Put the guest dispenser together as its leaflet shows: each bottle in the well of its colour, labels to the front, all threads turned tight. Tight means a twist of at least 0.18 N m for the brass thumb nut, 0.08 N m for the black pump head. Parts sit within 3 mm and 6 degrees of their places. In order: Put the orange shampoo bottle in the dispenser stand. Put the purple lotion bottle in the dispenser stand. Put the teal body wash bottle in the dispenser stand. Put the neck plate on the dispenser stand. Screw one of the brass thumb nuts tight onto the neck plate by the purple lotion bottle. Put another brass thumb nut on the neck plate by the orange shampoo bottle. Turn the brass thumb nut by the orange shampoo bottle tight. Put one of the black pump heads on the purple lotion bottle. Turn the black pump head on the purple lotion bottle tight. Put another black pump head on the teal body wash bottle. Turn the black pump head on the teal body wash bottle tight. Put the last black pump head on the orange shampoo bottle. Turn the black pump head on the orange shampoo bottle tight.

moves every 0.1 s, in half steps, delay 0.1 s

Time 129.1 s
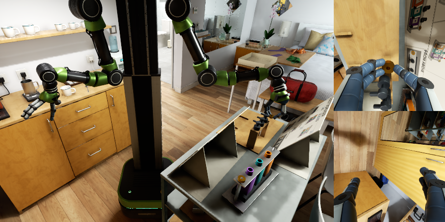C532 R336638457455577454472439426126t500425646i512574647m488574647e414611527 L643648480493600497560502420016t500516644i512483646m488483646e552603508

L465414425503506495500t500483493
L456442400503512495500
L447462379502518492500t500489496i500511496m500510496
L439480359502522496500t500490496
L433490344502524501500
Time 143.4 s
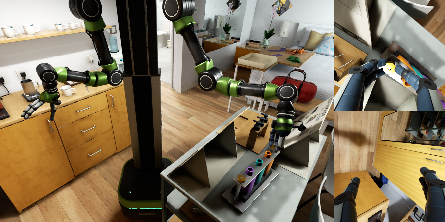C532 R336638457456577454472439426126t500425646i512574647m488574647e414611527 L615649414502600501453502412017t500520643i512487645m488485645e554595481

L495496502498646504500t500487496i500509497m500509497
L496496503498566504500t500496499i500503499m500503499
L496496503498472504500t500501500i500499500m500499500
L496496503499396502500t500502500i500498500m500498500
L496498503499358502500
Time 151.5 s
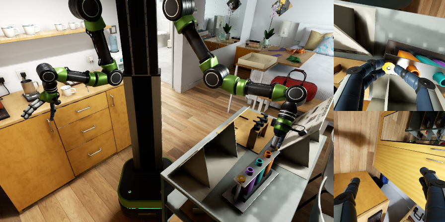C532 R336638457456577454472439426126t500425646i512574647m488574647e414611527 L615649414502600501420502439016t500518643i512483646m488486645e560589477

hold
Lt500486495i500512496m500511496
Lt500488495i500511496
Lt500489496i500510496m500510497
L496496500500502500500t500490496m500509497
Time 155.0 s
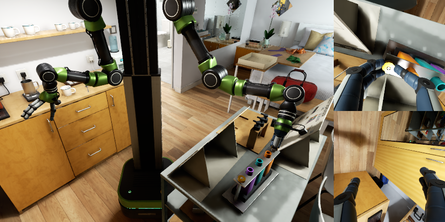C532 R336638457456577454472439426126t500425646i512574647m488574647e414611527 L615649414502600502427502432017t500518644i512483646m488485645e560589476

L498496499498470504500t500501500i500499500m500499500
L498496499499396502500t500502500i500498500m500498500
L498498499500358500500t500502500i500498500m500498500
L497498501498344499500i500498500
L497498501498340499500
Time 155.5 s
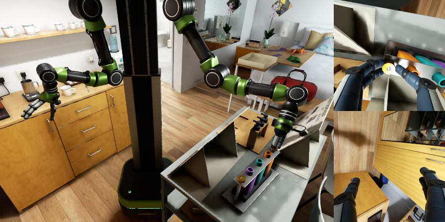C532 R336638457455577454472439426126t500425646i512574647m488574647e414611527 L615649413500600502453502412023t500521644i512480646m488481646e553596481

L497496501496338498500
L498496499497346496500t500503501i500503500m500502501
L498496499496388495500t500496499i500504499m500502500
L498496499496444495500t500486495i500511496m500509497
L497496501498524499500t500476490i500518493m500517493
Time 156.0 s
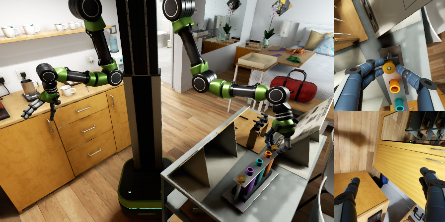C532 R336638457455577454472439426126t500425646i512574647m488574647e414611527 L615649413499600502543502410023t500522644i512481646m488482646e544602485

L497498501500588500500i500518493
L496496503500632500500t500485494i500514495m500511496
L496496503497652501500t500487495i500512496m500509497
L496496503497660501500t500485494i500513495m500510496
L497496501496662503500t500483494i500515495m500512496
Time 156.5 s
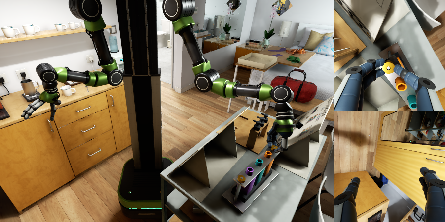C532 R336638457456577454472439426126t500425646i512574647m488574647e414611527 L615649413500600502484502401016t500517643i512483645m488485645e551597483

L497496501496662503500t500483493
L497494501497646505500t500487495i500511496m500509497
L498496499498566504500t500496499i500504499m500503499
L498496499498470504500t500501500i500499500m500499500
L498496499499396502500t500502500i500498500m500498500
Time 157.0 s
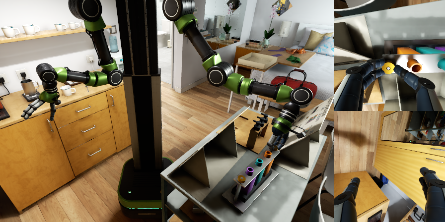C532 R336638457456577454472439426126t500425646i512574647m488574647e414611527 L615649414501600501415501447018t500518644i512482646m488484645e561588476

L500496500500358500500
L497496501498344499500
L497496501498340499500
L497496501496338498500m500502499
L498496499496346498500
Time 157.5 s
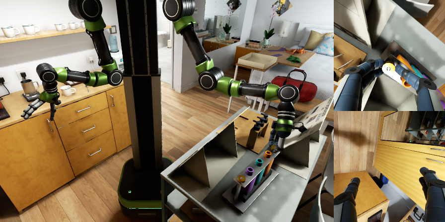C532 R336638457455577454472439426126t500425646i512574647m488574647e414611527 L615649414499600502495502400022t500520644i512480646m488481645e548600484

L498496499496388495500
L498496499496436495500t500499499
hold
hold
hold
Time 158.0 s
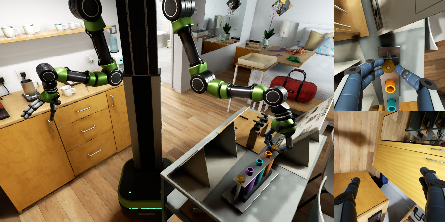C532 R336638457456577454472439426126t500425646i512574647m488574647e414611527 L615649413500600500553500415022t500520643i512480646m488482645e542603486

hold
L499498502t500501503i500498501m500496502
L500498504500510500500t500500503
L500498504502550501500
L497498505501596503500t500497499i500504499m500504499
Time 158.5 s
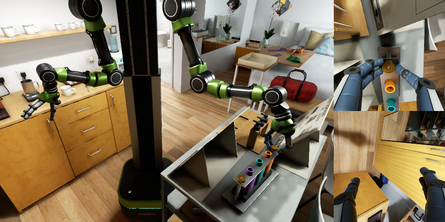C532 R336638457456577454472439426126t500425646i512574647m488574647e414611527 L615649413500600501547500412025t500520646i512479647m488479647e543602486

L498498504499634502500t500486494i500513496m500513496
L497498501499652502500t500477489i500519493m500520493
L497498501496660503500t500479491i500515495m500515495
L496496503496662503500t500482493i500512496m500513496
L496496503496662503500t500483493m500512496
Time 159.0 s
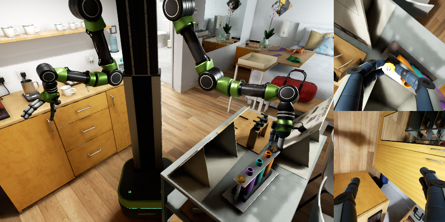C532 R336638457456577454472439426126t500425646i512574647m488574647e414611527 L615649414501600502453502412018t500519644i512484645m488484646e554595481

L496494503495646504500t500488495i500508497m500509497
L497496501498564504500t500496499i500503499m500503499
L497496501498470504500t500501500i500499500m500499500
L499496502499394502500t500502500i500498500m500498500
L499496502500356500500t500502500i500497500m500498500
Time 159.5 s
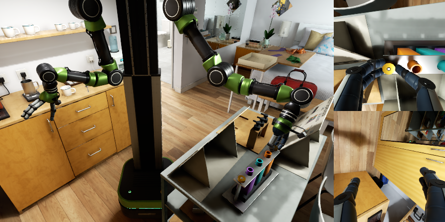C532 R336638457455577454472439426126t500425646i512574647m488574647e414611527 L615649414501600500422501438021t500520645i512483645m488482646e561588476

L496496503500342500500
L496496500498340499500
L497496501498338499500
L498496499496348498500t500502501i500502501m500502501
L498496499496388495500t500498500i500500501m500501500
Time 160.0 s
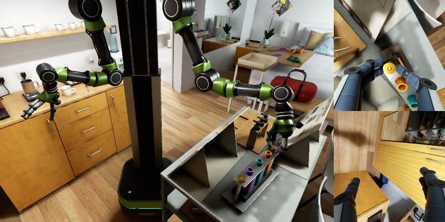C532 R336638457455577454472439426126t500425646i512574647m488574647e414611527 L615649414498600502527502404025t500522645i512480646m488481646e545601485

L499496497496446495500t500489496i500507498m500508497
L498498499499522497500t500478491i500515494m500516494
L496500503500588500500t500478490i500517493m500517493
L498498504500632500500t500481492i500516494m500515494
L498496504497652501500m500513495
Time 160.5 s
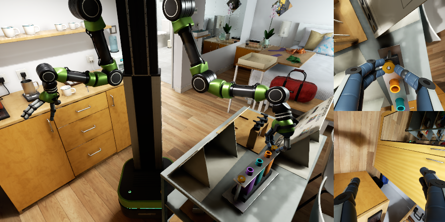C532 R336638457456577454472439426126t500425646i512574647m488574647e414611527 L615649413500600502516502401017t500518643i512483645m488485645e546601485

L499496502497660501500t500482493i500515495
L499496502496662503500m500512496
L499496502496662503500
L499496502495648504500t500487495i500511496m500509497
L500496500498566504500t500496499i500504499m500503499
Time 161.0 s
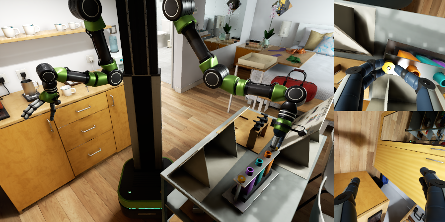C532 R336638457456577454472439426126t500425646i512574647m488574647e414611527 L615649414502600501421502439017t500518643i512482645m488485645e560589477

L500496500498472504500t500501500i500499500m500499500
L501496498499396502500t500502500i500498500m500498500
L500498500500358500500
L497498501498344499500
L496498500498340499500
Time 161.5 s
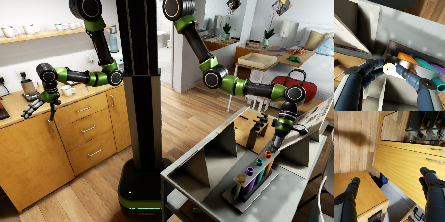C532 R336638457455577454472439426126t500425646i512574647m488574647e414611527 L615649414500600502463502407023t500521644i512481646m488482645e553596482

L496496500496338498500
L498494499496346498500t500503501i500502501m500501501
L498496499495388497500t500498500i500502500m500502500
L498496499496446495500t500487496i500510497m500510497
L498498499498524499500t500476490i500518493m500518493
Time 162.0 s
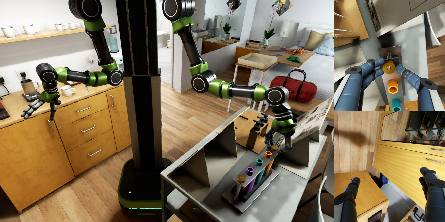C532 R336638457456577454472439426126t500425646i512574647m488574647e414611527 L615649414499600500549501413020t500520644i512482646m488484646e543602486

L497498501500588500500
L497498501500630500500t500482493i500516495m500514495
L496496503497650501500t500484494i500514495m500513495
L496496503497660501500t500483493i500515495m500514495
L497496501496662503500m500513495
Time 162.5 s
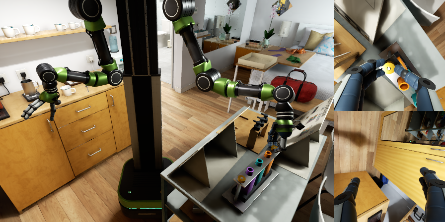C532 R336638457456577454472439426126t500425646i512574647m488574647e414611527 L615649414501600502474502404016t500518643i512483646m488485645e551597483

L497496501496662503500t500484494i500513495m500512496
L497496501497654505500t500485495
L496496500497614505500t500486495i500512496m500511496
Li500511496
L496496500t500487495m500510496
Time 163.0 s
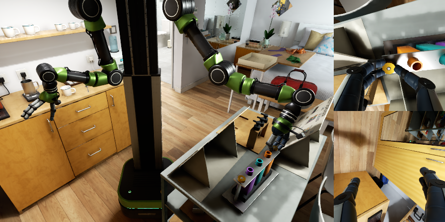C532 R336638457456577454472439426126t500425646i512574647m488574647e414611527 L615649414500600500408500461017t500518644i512483646m488485646e563585473

Lt500488496i500510497
L497496501500504500500t500489496
Lm500509496
Li500510496m500509497
Lt500492498i500507498m500507498
Lt500497499i500503499m500502499
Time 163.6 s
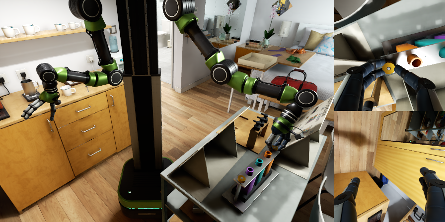C532 R336638457456577454472439426126t500425646i512574647m488574647e414611527 L615649414500600500406500465017t500518644i512483646m488485646e564584473

L497496501500492500500t500501500i500499500m500499500
L498498499500452500500t500502500i500498500m500498500
L498498499501404498500t500503500i500498500m500498500
L497498501501366498500
L496498503500348500500
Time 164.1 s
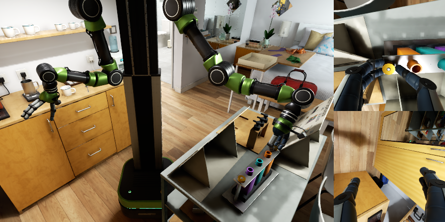C532 R336638457455577454472439426126t500425646i512574647m488574647e414611527 L615649413501600501427502431024t500522644i512480646m488481646e559590477

L496498503497340501500t500499500
L496496503498338499500
L497496501496338498500t500500501i500498500m500498500
L498496499497348496500t500503501i500503500m500502500
L499496497496390495500t500496499i500505499m500504499
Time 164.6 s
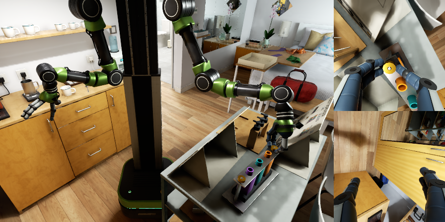C532 R336638457455577454472439426126t500425646i512574647m488574647e414611527 L615649414498600502527502404025t500522645i512479646m488480646e545601485

L499496497497446496500t500485495i500513496m500512497
L500496500499522497500t500476489i500519492m500518493
L499498502500588500500t500480491i500518493
L498498504500630500500t500486495i500515495m500511496
L498496504497652501500t500490497i500512496m500508498
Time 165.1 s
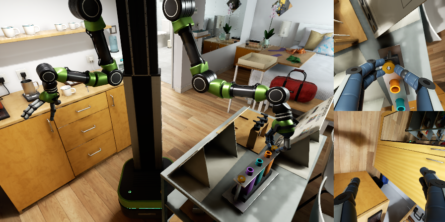C532 R336638457456577454472439426126t500425646i512574647m488574647e414611527 L615649413499600502516502401017t500518643i512482646m488485645e546600485

L497496501496660500500t500488496i500513496m500509497
L497496501495662502500t500486495i500514495m500510497
L497496501496662503500
L497496501497646505500t500490497i500510497m500507498
L498496499498566504500t500497499i500503499m500502499
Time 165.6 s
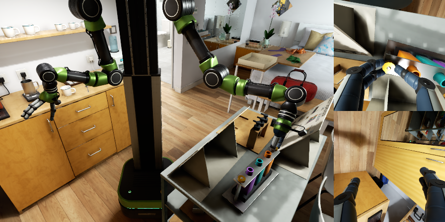C532 R336638457456577454472439426126t500425646i512574647m488574647e414611527 L615649414502600501421502439017t500518644i512482646m488485645e560589477

L498496499498472504500t500501500i500499500m500499500
L498498499499396502500t500502500i500498500m500498500
L498498499500358500500t500502500i500497500m500498500
L497498501498344499500i500498500
L497498501498340499500
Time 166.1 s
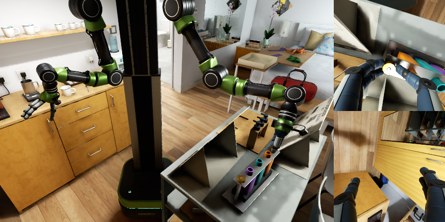C532 R336638457455577454472439426126t500425646i512574647m488574647e414611527 L615650414500600502463502407024t500521644i512479646m488481646e553596482

L497496501496338498500
L498496499496346498500t500503501i500503500m500501501
L498496499496388495500t500496499i500504499m500503499
L499496497496446495500t500485495i500512496m500511496
L498496499499524497500t500475489i500519492m500519492
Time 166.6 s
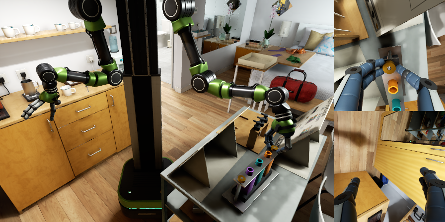C532 R336638457456577454472439426126t500425646i512574647m488574647e414611527 L615649414499600501547501412021t500521644i512481646m488483646e544602485

L497498501500588500500t500479491i500518493m500516494
L497496501500630500500t500486495i500514495m500511496
L496496503497652501500t500488496i500512496m500509497
L497496501496660503500t500487496i500513496m500510497
L497496501496662503500t500485494i500514495m500511496
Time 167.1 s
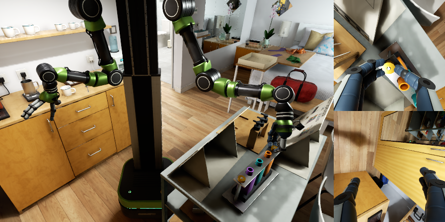C532 R336638457456577454472439426126t500425646i512574647m488574647e414611527 L615650414501600502473502404017t500518643i512483646m488485645e551597483

L497496501496662503500t500484494i500515495m500513496
L497496501495646504500t500488496i500511497m500510497
L498496499498564504500t500496499i500504499m500503499
L498496499498470504500t500501500i500499500m500499500
L498496499499396502500t500502500i500498500m500498500
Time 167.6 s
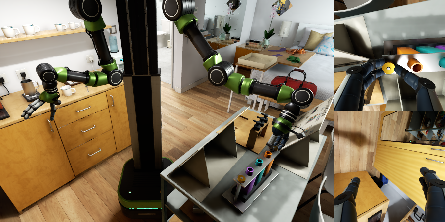C532 R336638457456577454472439426126t500425646i512574647m488574647e414611527 L615650414500600501418501443019t500519644i512482646m488484646e561588476

L500498500500358500500t500502500i500497500m500498500
L497498501500344500500
L497498501498338499500
L496496500496338498500m500501499
L498496499497346496500
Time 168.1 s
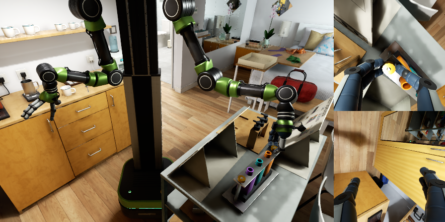C532 R336638457455577454472439426126t500425646i512574647m488574647e414611527 L615650414499600502506502400023t500521644i512479646m488481646e548600484

L498494499496388495500
L499494497496436495500
L500496500
Li500499500m500498501
hold
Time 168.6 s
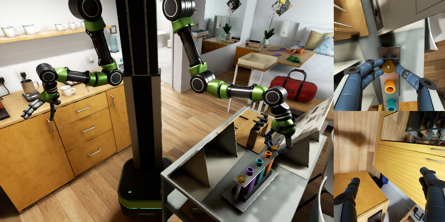C532 R336638457456577454472439426126t500425646i512574647m488574647e414611527 L615649413500600500553500415024t500521644i512479646m488481645e542602486

hold
L498498504t500499501i500504500m500502500
L497498505500508500500t500498501m500502500
L497498505502550501500t500498501
L497498505502596501500t500497499i500503499m500503499
L498498504499634502500t500491497i500507498m500507498
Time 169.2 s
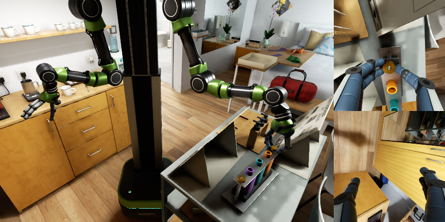C532 R336638457456577454472439426126t500425646i512574647m488574647e414611527 L615649414500600502534501406021t500520645i512482646m488482646e544602486

L496498503497652501500t500492497i500505498m500506498
L497496501496660503500t500490496i500505498
L497496501496662503500t500490496i500505498m500506498
L496494503498662504500t500489496i500506498m500507498
L496494503497646505500t500492497m500506498
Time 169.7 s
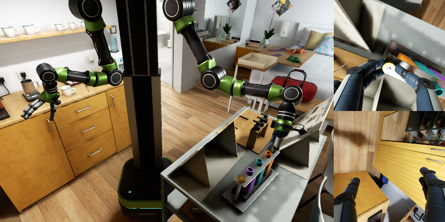C532 R336638457456577454472439426126t500425646i512574647m488574647e414611527 L615650414501600502435502424018t500519644i512483645m488484645e557592479

L497494501498564504500t500497499i500502499m500502499
L497494501498470504500t500501500i500499500m500499500
L497496501499394502500t500503500i500498500m500498500
L499496502500358500500i500497500m500498500
L496496503500344500500i500498500
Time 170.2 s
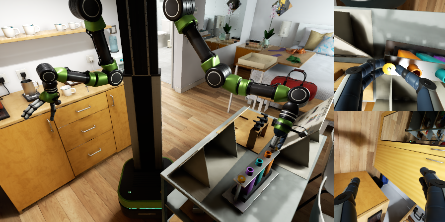C532 R336638457455577454472439426126t500425646i512574647m488574647e414611527 L615650414500600502444501417023t500522644i512481646m488482646e556593480

L497496501498340499500
L497496501496338498500
L498498499497346496500t500499501i500502501m500502501
L498496499497388496500t500500501i500500501m500500501
L498496499497444496500t500491497i500506498m500506498
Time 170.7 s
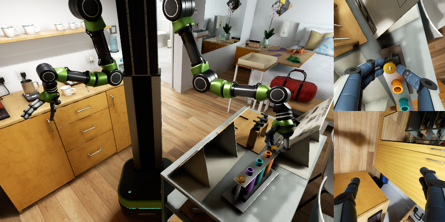C532 R336638457455577454472439426126t500425646i512574647m488574647e414611527 L615650414499600502543502410024t500523645i512481646m488482646e544602486

L497496501496520498500t500481492i500513495m500513495
L496500503498582499500t500478490i500517493m500517493
L496498503500622500500t500481492i500515495m500514495
L496496503498640499500
L497496501497648501500m500512496
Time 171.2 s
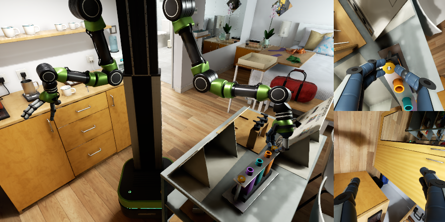C532 R336638457455577454472439426126t500425646i512574647m488574647e414611527 L615650414500600502500502400016t500519643i512484645m488486645e548600484

L497496501496636503500t500486495i500510496m500509497
L497496501496562503500t500495499i500503499m500503499
L497496501496474503500t500501500i500499500m500499500
L499498502497404501500t500502500i500498500m500498500
L499498502500370500500
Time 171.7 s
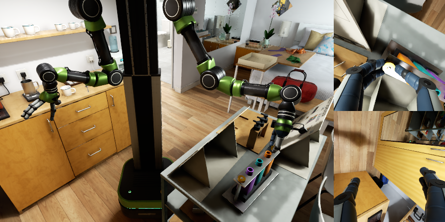C532 R336638457455577454472439426126t500425646i512574647m488574647e414611527 L615650414500600501472501404020t500520644i512483645m488483645e552597483

L497498501498356499500
L498496499499358497500
L498496499497396496500
L501496498497440496500
L500496500
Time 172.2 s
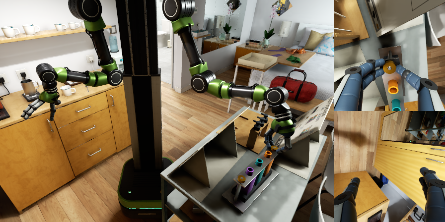C532 R336638457456577454472439426126t500425646i512574647m488574647e414611527 L615649414500600501550501413022t500521644i512481645m488483645e543602486

L499498502498492499500
L497498501
hold
Lt500500502i500498501m500497501
Lt500499502
L497496501500502500500i500498501
Lt500496501
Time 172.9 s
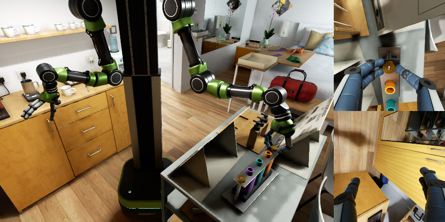C532 R336638457456577454472439426126t500425646i512574647m488574647e414611527 L615649413500600500553500415024t500521645i512480646m488480646e542603486

L499496502500506500500t500495500
L499498502500526500500t500490496i500508498m500507498
L498498504500550500500t500481491i500516495m500515495
L496498503498568499500t500474486i500522491m500521492
L495496504497576501500t500476487i500520492m500517493
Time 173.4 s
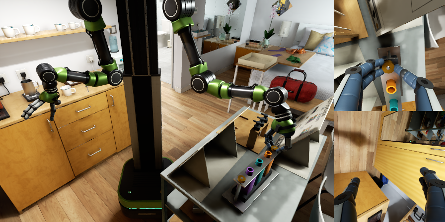C532 R336638457455577454472439426126t500425646i512574647m488574647e414611527 L615649413500600501543501410017t500517645i512481646m488483645e543602486

L495496504497580501500i500520492m500517493
L496496503499580502500t500477488
L498494504500582500500
L498494504498582499500
L498494504497582501500
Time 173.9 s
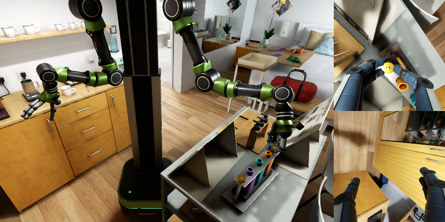C532 R336638457455577454472439426126t500425646i512574647m488574647e414611527 L615650413500600501486501401016t500516644i512482646m488484645e550598483

L498494504497580501500
L498494504499580502500
L498494504499580502500
L498494504499582502500
L498494504499578502500
